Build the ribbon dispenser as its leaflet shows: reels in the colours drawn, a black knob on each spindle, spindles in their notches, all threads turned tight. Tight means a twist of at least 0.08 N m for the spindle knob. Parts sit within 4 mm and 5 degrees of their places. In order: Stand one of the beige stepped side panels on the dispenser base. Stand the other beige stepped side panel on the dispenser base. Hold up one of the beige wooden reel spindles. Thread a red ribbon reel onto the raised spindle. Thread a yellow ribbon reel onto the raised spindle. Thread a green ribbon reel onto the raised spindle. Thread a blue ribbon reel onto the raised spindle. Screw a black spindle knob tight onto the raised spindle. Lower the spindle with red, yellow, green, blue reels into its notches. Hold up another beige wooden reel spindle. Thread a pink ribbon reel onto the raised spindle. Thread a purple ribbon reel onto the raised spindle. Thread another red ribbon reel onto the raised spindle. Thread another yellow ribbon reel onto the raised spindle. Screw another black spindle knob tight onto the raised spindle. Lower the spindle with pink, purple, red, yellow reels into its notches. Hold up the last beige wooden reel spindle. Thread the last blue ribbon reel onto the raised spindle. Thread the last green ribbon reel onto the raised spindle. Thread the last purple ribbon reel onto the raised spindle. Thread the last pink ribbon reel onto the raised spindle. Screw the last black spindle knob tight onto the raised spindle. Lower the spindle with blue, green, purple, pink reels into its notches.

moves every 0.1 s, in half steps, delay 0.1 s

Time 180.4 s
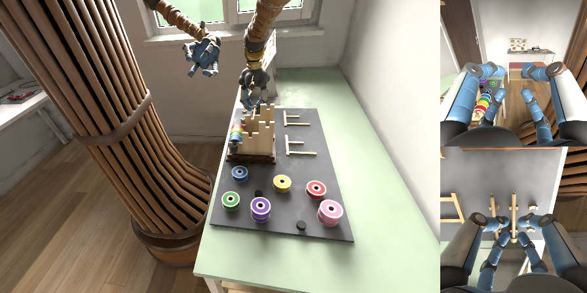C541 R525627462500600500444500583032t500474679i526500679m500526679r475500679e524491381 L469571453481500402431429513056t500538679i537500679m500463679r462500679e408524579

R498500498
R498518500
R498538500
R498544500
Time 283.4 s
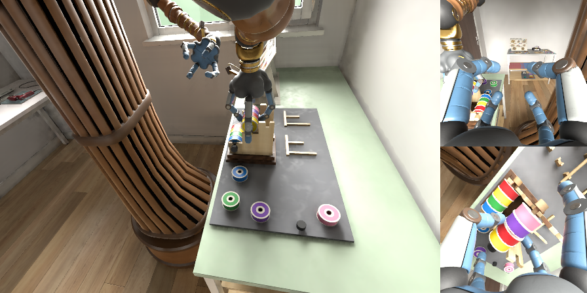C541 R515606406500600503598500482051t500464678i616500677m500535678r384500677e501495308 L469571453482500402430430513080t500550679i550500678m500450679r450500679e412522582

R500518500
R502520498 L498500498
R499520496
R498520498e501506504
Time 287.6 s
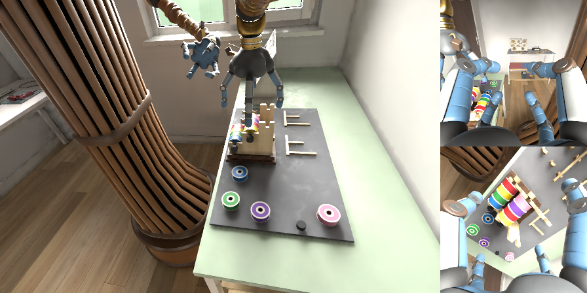C541 R515590406500600500598500482184t500397681i614500677m500601681r386500677e505485308 L469571453482500402430430513080t500550679i550500678m500450679r450500679e412522582

Rt500492499i496500502r504500502
Rt500495499
Rt500499500
R498500502500492500500t500511500i495500500m500495500r506500500
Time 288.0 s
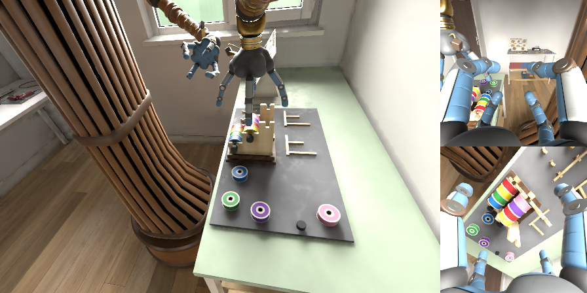C541 R515590406500600500598500482195t500389679i610500679m500609679r390500679e505485308 L469571453482500402430430513080t500550679i550500678m500450679r450500679e412522582

R503500510500480500500t500513500i489500500m500490500r511500500
R506498517500468498500i489500500m500489500r511500500
R507498525500460498500t500507499i489500499m500490499r511500499
R508498527500456500500t500505499i489500499m500490499r511500499e529478537
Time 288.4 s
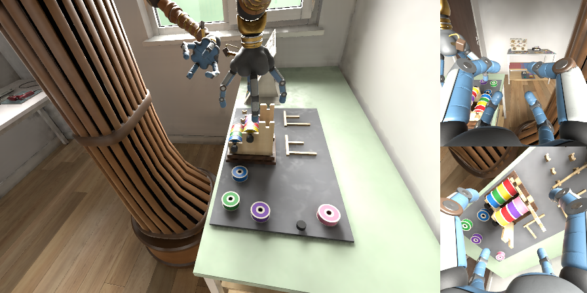C541 R517590409500600500600500505175t500403679i597500679m500597679r403500679e509483312 L469571453482500402430430513080t500550679i550500678m500450679r450500679e412522582

R508498527500454500500t500505500i489500500m500490500r511500500e529474537
R510500527500454500500t500506500i488500500m500489500r513500500e527476537
R508500529502454500500t500507500i487500500m500488500r513500500
R510500529502454500500t500508500i488500500m500489500r512500500
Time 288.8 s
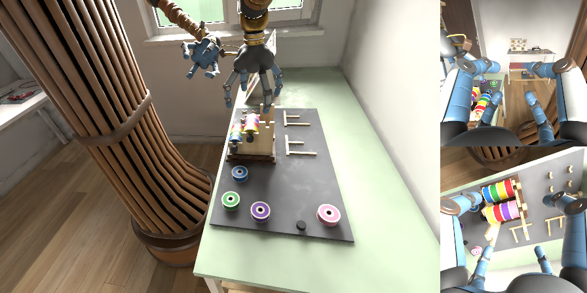C541 R519590416500600500592500540153t500411679i582500679m500584679r419500679e515478321 L469571453482500402430430513080t500550679i550500678m500450679r450500679e412522581

R510500531500454500500t500508500i488500500m500489500r512500500
R511502535500454500500t500509500i488500500m500488500r512500500e524484545
R513504539500454500500t500509500i488500500m500488500r512500500
R515504540502454500500t500510500i488500500m500488500r512500500
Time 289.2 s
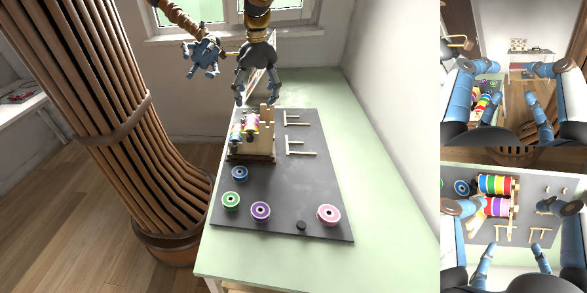C541 R523591424500600499572501570129t500422679i568500679m500570679r433500679e520475331 L469571453482500402430430513080t500550679i550500678m500450679r450500679e412522581

R513506541502456500500t500509500i488500500m500488500r512500500
R514506543500456498500t500510500i488500500m500488500r512500500e519494550
R514506545500454498500t500512500i488500500m500488500r512500500e519490556
R516508544502454500500t500512500i488500500m500488500r512500500e515496554
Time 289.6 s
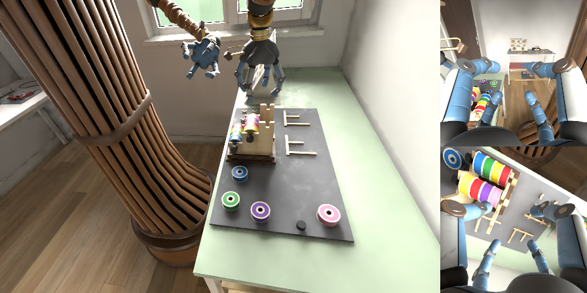C541 R526592434500600499543500590102t500434679i554500679m500556679r447500679e524473342 L469571453482500402430430513080t500550679i550500678m500450679r450500679e412522581

R516508544502454500500t500512500i488500500m500487500r512500500e513500551
R516508544500454500500t500512500i488500500m500487500r512500500e513498553
R516508544500454498500t500512500i488500500m500487500r512500500e511500553
R516508544502454498500t500512500i488500500m500487500r512500500e506506550
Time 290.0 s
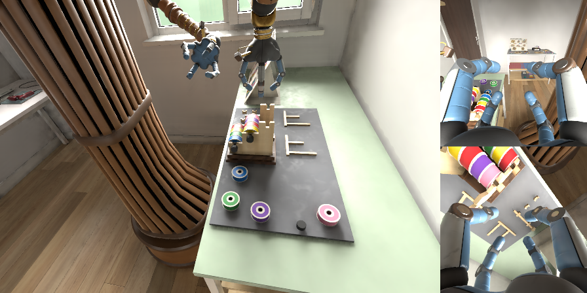C541 R530595444500600499508501600071t500450679i540500679m500541679r461500679e527473354 L469571453482500402430430513080t500550679i550500678m500450679r450500679e412522582

R514512545502454500500t500512500i488500500m500487500r512500500e504510550
R514522545502456500500t500512500i493500500m500492500r505500500e505512554
R514536545502456498500t500512500i494500500m500493500r506500500
R515548540500456498500t500512500i496500500
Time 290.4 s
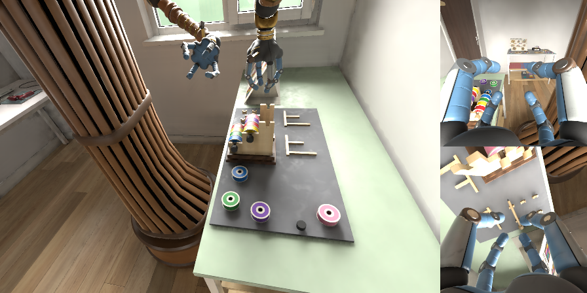C541 R534600455500600500473500596044t500465679i529500679m500529680r471500679e528476365 L469571453482500402430430513080t500550679i550500678m500450679r450500679e412522582

R512564533500462500500t500502499i495500498m500494498r505500498
R507576525502470500500t500504497i489500495m500490495r511500495e488554548
R505580520502478498500t500503500i499500500m500499500r501500500e485552542
R504576514501482496500t500505499i496500499m500496498r504500499e485550538
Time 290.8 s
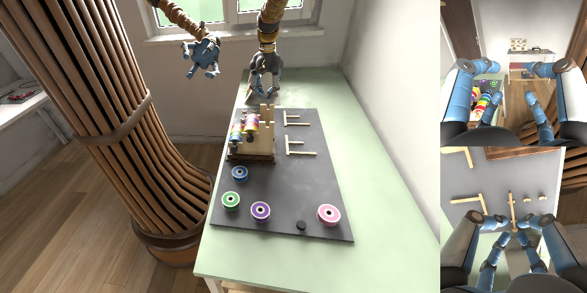C541 R537616461499600500451500587030t500472677i521500676m500521677r479500676e525487376 L469571453482500402430430513080t500550679i550500678m500450679r450500679e412522581

R501568510502484498500t500508497i493500496m500492496r507500496e486544530
R501546508502490498500t500500501i503500501m500503501r497500501e487536522
R500520502t500499501i502500501m500502501r498500501e493518509
R498502498t500501500i498500500m500498500r502500500
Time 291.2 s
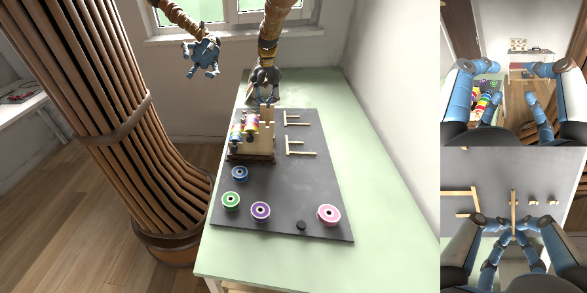C541 R538627463500600500444500583027t500475678i522500677m500521677r478500677e523494381 L469571453482500402430430513080t500550679i550500678m500450679r450500679e412522581

Rt500499501i504500502m500505502r496500502
Rm500505502
hold
hold
